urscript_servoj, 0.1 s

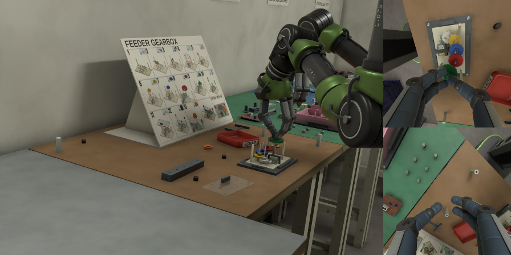R joints 4 -12 132 -25 -88 -145, 403 -289 118, 0 0 -100, -71 71 0, 18, tips 0 -18 146, 12 16 146, -12 17 147. L joints -43 -6 120 -11 -83 -147, 349 -38 76, -17 -9 -98, 97 -20 -15, 0, tips 0 8 145, 12 -9 148, -12 -4 146. Torso joints 618. Base. Camera -87 1169 391, 48 -84 -25, -86 -51 9
servoj([0.0632, -0.2147, 2.3020, -0.4429, -1.5327, -2.5289]) # right
rq_move(219) # right
set_thumb([0.000, -0.018, 0.146]) # right
set_index([0.012, 0.016, 0.146]) # right
set_middle([-0.012, 0.017, 0.147]) # right
servoj([-0.7586, -0.1084, 2.0932, -0.1998, -1.4572, -2.5652]) # left
rq_move(255) # left
set_thumb([0.000, 0.008, 0.145]) # left
set_index([0.012, -0.009, 0.148]) # left
set_middle([-0.012, -0.004, 0.146]) # left
set_torso([0.618])
set_base([0.000, 0.000, 0.0000])

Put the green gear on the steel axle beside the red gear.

rq_move(218) # right
set_index([0.012, 0.017, 0.146]) # right
set_middle([-0.012, 0.016, 0.147]) # right
servoj([-0.7633, -0.1095, 2.0803, -0.2027, -1.4443, -2.5583]) # left
set_thumb([0.000, 0.005, 0.144]) # left
set_index([0.012, -0.002, 0.145]) # left
